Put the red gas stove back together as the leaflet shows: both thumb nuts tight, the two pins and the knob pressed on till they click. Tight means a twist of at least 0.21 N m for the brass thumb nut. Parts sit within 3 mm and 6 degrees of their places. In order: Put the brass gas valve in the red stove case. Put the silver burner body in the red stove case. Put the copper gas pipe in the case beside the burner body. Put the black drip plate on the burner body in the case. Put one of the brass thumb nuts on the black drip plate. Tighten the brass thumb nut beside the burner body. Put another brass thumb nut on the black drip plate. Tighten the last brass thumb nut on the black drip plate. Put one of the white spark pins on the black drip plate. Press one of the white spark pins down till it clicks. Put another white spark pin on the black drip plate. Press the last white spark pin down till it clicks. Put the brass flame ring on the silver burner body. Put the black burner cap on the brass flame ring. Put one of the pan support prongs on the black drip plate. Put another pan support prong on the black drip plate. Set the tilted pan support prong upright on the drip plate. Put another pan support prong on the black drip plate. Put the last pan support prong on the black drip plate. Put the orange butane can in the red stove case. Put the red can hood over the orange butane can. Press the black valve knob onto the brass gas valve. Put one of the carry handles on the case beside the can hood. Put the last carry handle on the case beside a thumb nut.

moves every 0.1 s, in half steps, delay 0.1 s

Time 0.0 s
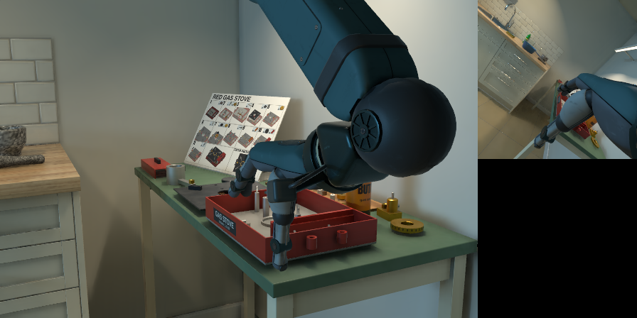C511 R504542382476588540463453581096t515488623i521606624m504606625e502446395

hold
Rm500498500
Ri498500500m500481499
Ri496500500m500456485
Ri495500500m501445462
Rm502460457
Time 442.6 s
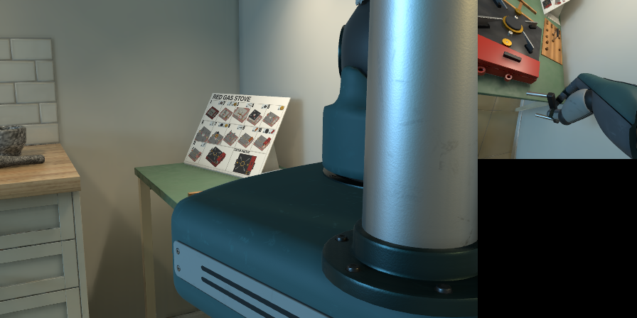C511 R583544463509598484524513596001t516536624i516558625m507545563e551420392

B532497424
B531497428
B530498432
B528498436
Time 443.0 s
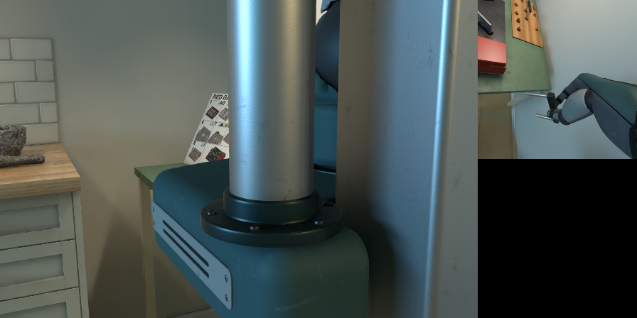C511 R603544463505598482545513588001t516536624i516558625m507545563e555420401

B525498439
B523498445
B521498451
B519498457
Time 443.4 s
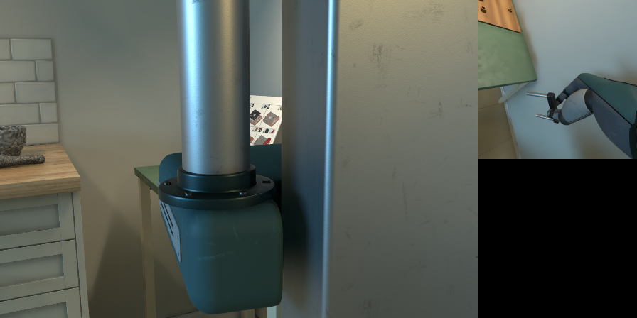C511 R617544460502598482560513579001t516536624i516558625m507545563e559420407

B516499462
R500500500 B513499469
B510499475
B508499481
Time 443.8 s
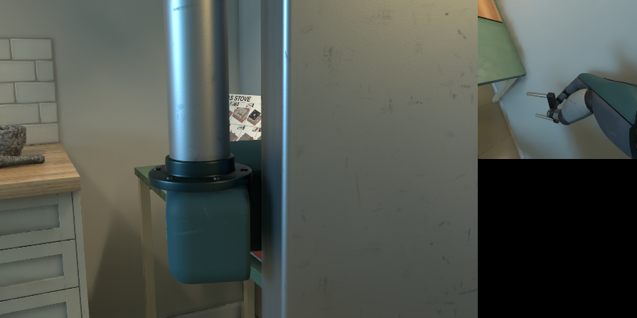C511 R625544457500598482567513573001t516536624i516558625m507545563e562420410

R500498500 B505499488
R498498499 B502499494
hold
hold
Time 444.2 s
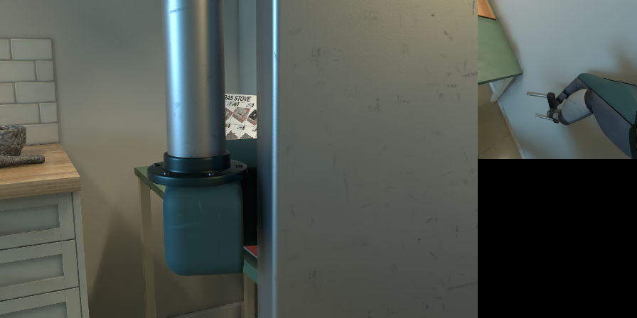C511 R626544457500598482568513572001t516536624i516558625m507545563e563420411

hold
hold
hold
hold
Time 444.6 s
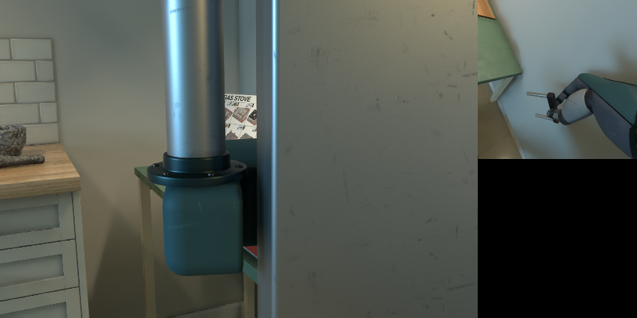C511 R626544456500598482569513571001t516536624i516558625m507545563e563420411

hold
hold
R487500506501508509500 B500500500
R472500514502518520500
R457500522501528530500
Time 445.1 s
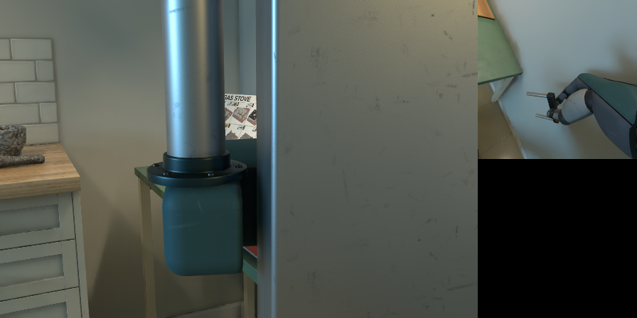C511 R624544457494598482571516568001t516536624i516558625m507545563e562420411

R444500530499538535500
R431500537495548542500
R419502543490556545500
R413504543482558543500
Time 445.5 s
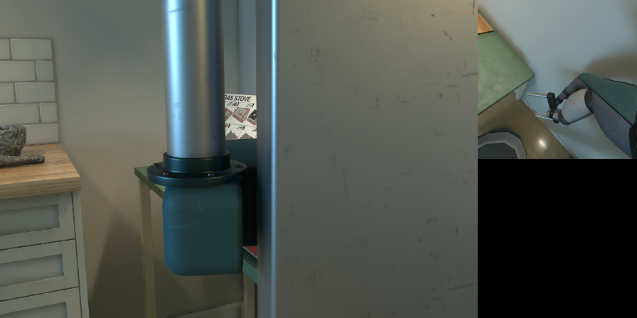C511 R612544463467593486580535548001t516536624i516558625m507545563e561421414

R409504542475560538500
R408502538469560532500
R408502531462560526500
R407502522456558519500
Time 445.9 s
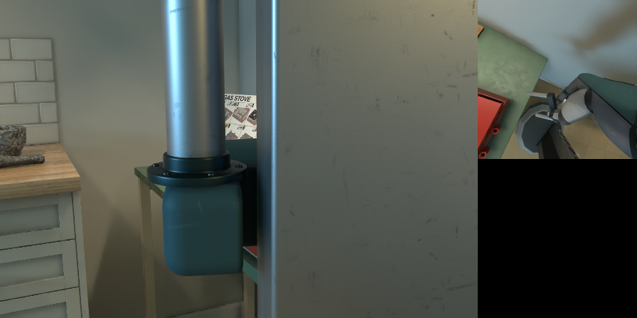C511 R589544472435576494576564496001t516536624i516558625m507545563e559424425

R407502516450556511500
R406502512446552504500
R408500506443548494500
R408498504442542485500
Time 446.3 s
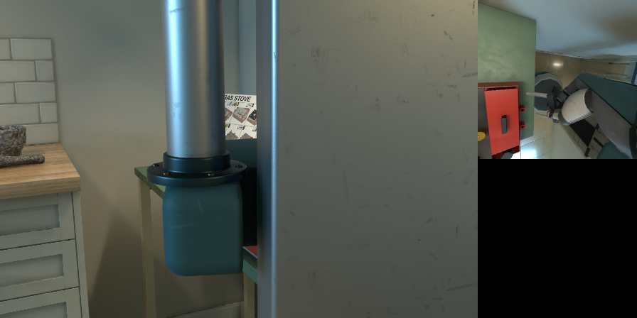C511 R570544476429571496562560449001t516536624i516558625m507545563e556428433

R409500502440536478500
R410508500442530471500
R418522501448522466500
R443552501462514473500
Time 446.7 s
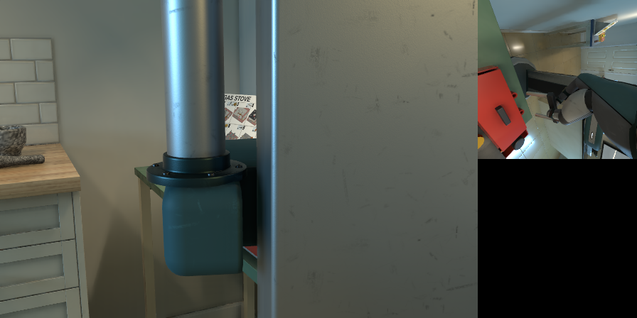C511 R547545476442579481548514413001t516536624i516558625m507545563e544437449

R468578500478506482500
R488574498490502493500t500511496
R499552497
R503526499500500500500
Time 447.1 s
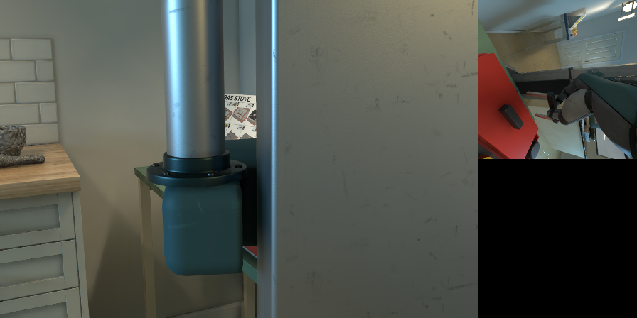C511 R541560475451582471544494410000t516536624i516558625m507545563e542449458

R502508501
hold
hold
R503510499499498504500
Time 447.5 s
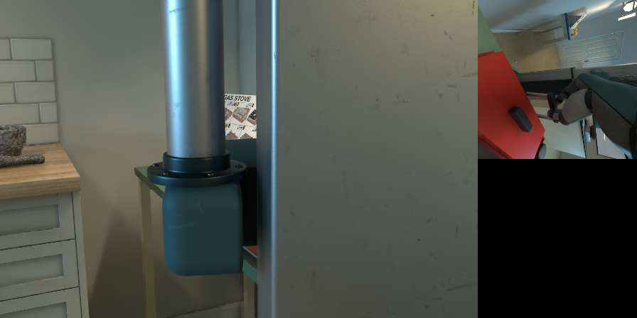C511 R541562475450582471544495410000t515537624i516558625m507545563e542450459

R504520499498496508500
R504522501
R502518501499498502500
hold
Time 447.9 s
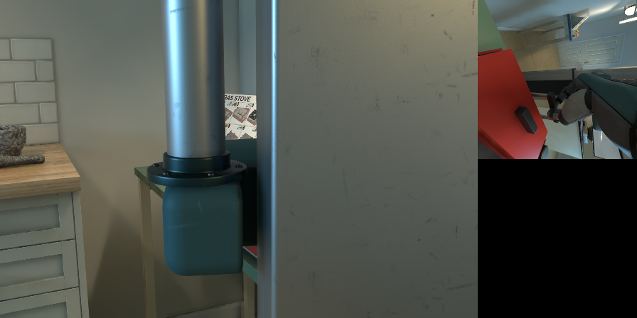C511 R542566475448579469546495411000t515537624i516558625m507545563e543454461

R500502500
R502500501500500500500
hold
R500502500
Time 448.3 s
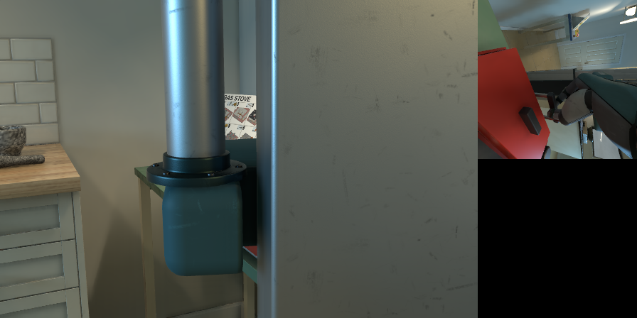C511 R542566475448579469546495411000t515537624i516558625m507545563e543454461

R500508500
R500516500
R500518500
R500516500
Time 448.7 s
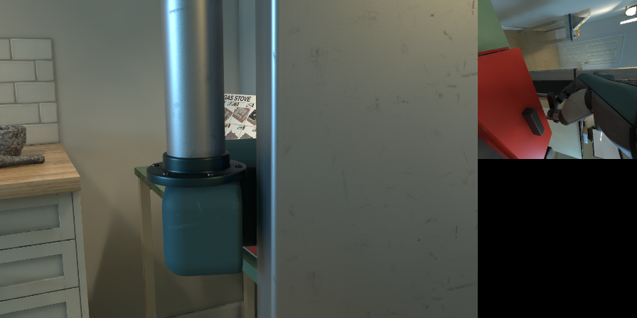C511 R542568475448579469546495411000t515537624i516558625m507545563e543456462

R500510500t502509498
hold
hold
hold
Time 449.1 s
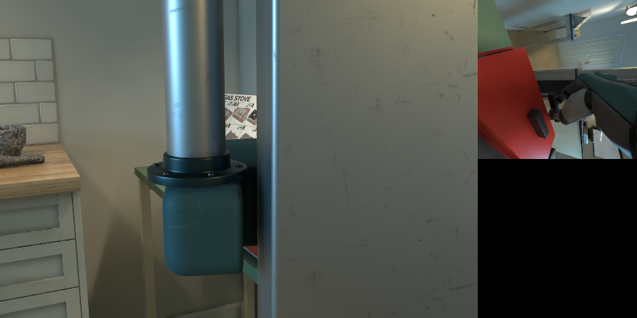C511 R542570475448579469546495411000t514539624i516560625m507545563e544457463

R497506501
R497506503
Rt504506498
hold
hold
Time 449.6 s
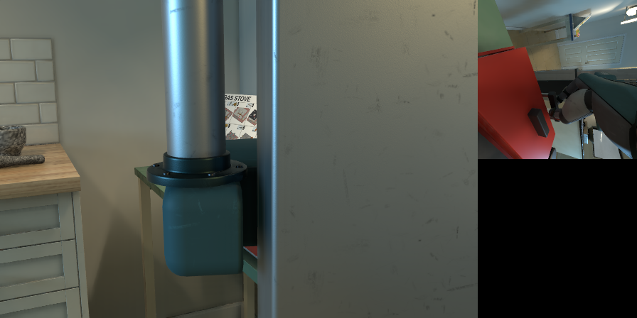C511 R542570476448579468546495411000t514540623i515561626m507545563e543457463

Rt502503499i501494498
Rt500500501i500500501
Rt500498500i500502500
Rt500495500i500503499
Rt501489501i500503499m500500502
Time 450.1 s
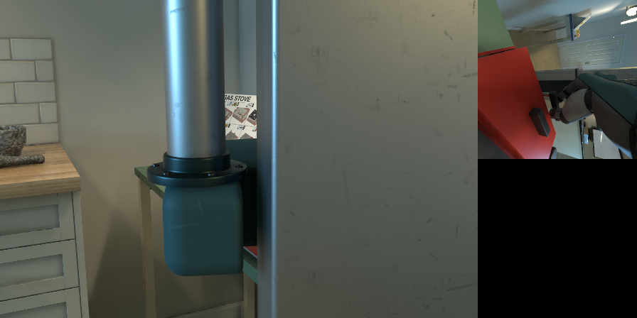C511 R542570476448579469546495411000t513541622i515565626m507545563e543457463

Rt502486502i500502499m500497504
Rt503484503m500500505
Rt504483503i500498500m500498505
Rt504481503m500500507
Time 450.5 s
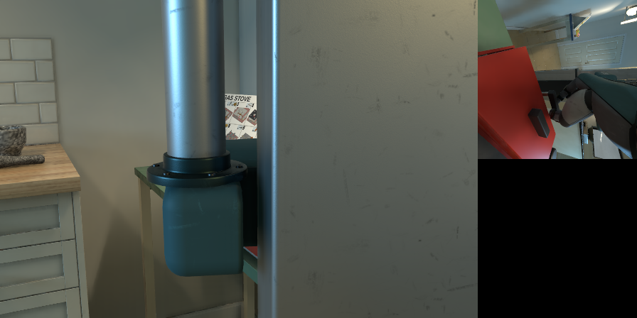C511 R542570475448579468546495411003t513538622i515567625m507544568e543457463

Rt504480504
R498494506t505479504
R498478506t505478504m499501502
R499466504t505479504
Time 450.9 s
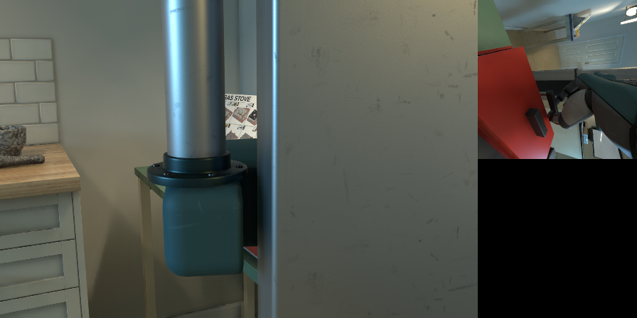C511 R542568476448579469546495411018t517521625i515565626m506543573e543455462

R500462500t500499501
R501470498t498510499
R500486500t497513499
Rt498509499
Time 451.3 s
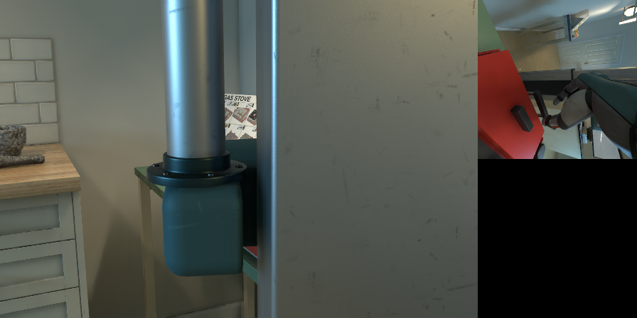C511 R542562476448579469546495411018t517522625i515565626m506544574e543451460

hold
hold
hold
hold
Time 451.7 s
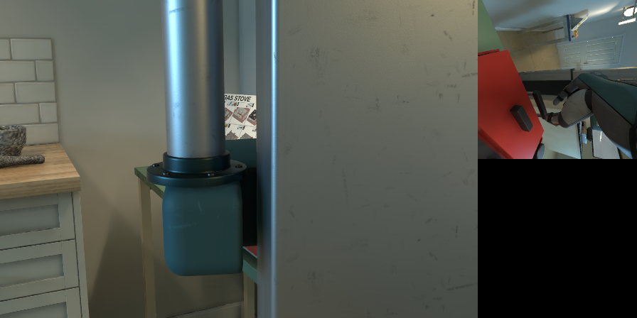C511 R542562476448579468546495411011t515528625i515565626m506544574e543451460

R506486508506498502500t500498500i500502500
R512472521511498506500
R523478539520496509500
R531494552528492511500
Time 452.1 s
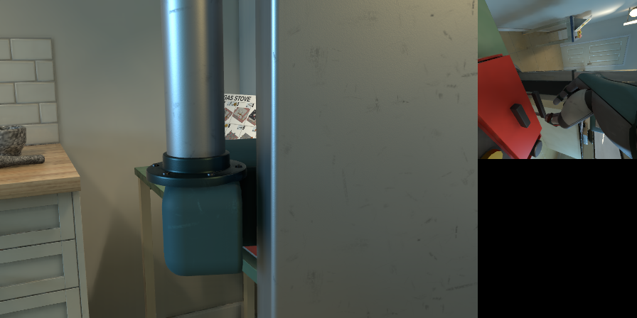C511 R544558481445580474548504412014t515526625i515567626m506544574e544448458

R535500560532490510500
R535500560533490509500
R533500559531488508500
R533500559530486505500
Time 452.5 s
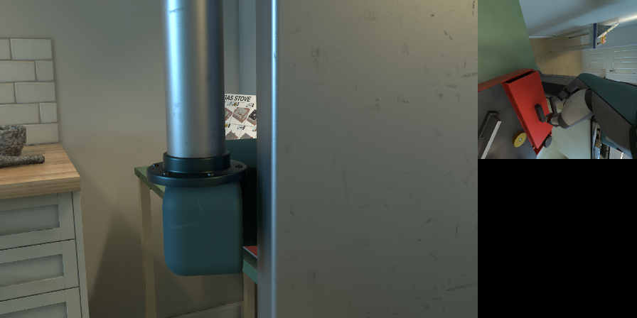C511 R552558495441580488554528420014t515526625i515567626m506544574e548448456

R528500549526488504500
R522500536520490502500
R512500521513494500500
R504500508
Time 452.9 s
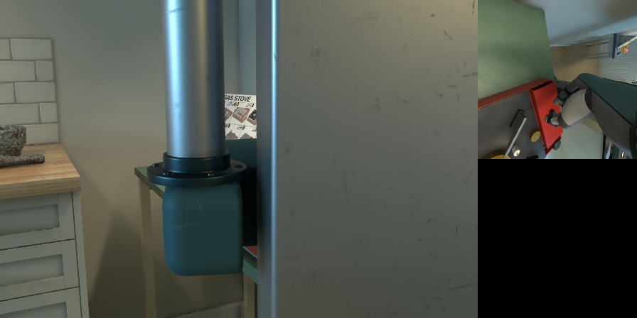C511 R556558503439579496559541430014t515526625i515567626m506544574e550448456

hold
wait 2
B499500501
B493500506
B483500517
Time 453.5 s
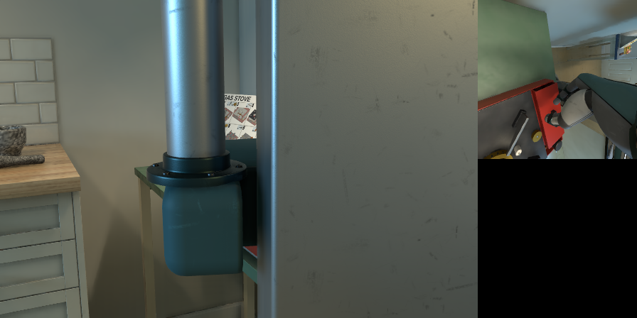C511 R556558503440580496559541430014t515526625i515567626m506544574e549448455

B470499529
R497498495 B458499539
B449498546
R501498498 B443497554
